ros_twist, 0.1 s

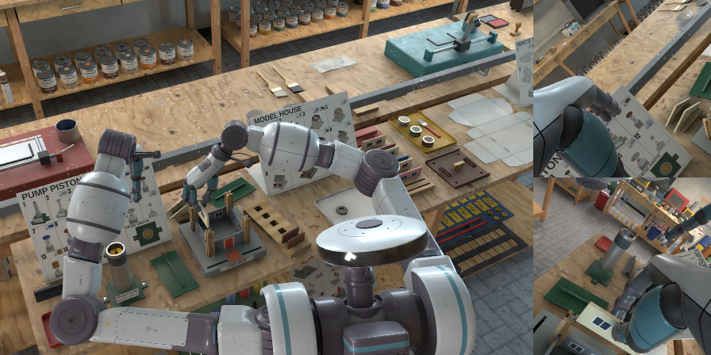R 640 356 204, -2 9 -100, -36 93 9, 1, tips 22 47 153, 33 69 155, 9 68 155. L 661 541 304, 0 0 -100, -100 0 0, 119, tips 22 14 152, 30 -130 154, 6 -130 154. Camera -663 388 1449, 74 -14 -66, -16 -99 3

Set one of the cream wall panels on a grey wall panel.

right_twist: {linear: {x: 0.002, y: 0.001, z: -0.010}, angular: {x: 0.01, y: -0.02, z: 0.00}}
right_gripper: {position: 0.000}
right_thumb: {thumb_x: 0.000, thumb_y: 0.000, thumb_z: 0.000}
right_index: {index_x: 0.000, index_y: 0.000, index_z: 0.000}
right_middle: {middle_x: 0.000, middle_y: 0.000, middle_z: 0.000}
left_twist: {linear: {x: 0.000, y: 0.000, z: 0.000}, angular: {x: 0.00, y: 0.00, z: 0.00}}
left_gripper: {position: 0.119}
left_thumb: {thumb_x: 0.000, thumb_y: 0.000, thumb_z: 0.000}
left_index: {index_x: 0.000, index_y: 0.000, index_z: 0.000}
left_middle: {middle_x: 0.000, middle_y: 0.000, middle_z: 0.000}
